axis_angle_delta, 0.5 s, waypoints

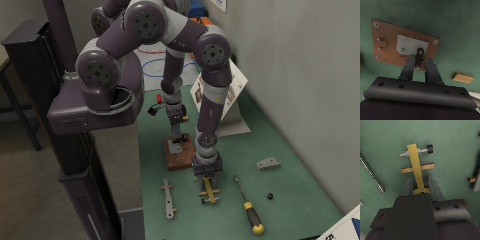R 323 -219 23, 1 0 -100, -100 -1 -1, 40. L 251 18 82, 0 1 -100, -9 100 1, 29. Base. Camera 169 -817 758, 10 80 -59, 99 -16 -6

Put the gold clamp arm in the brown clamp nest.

right position: 0.0 0.0 0.0; gripper: 0.0
left position: 0.0 0.0 0.0
base: 0.0 0.0 0.0
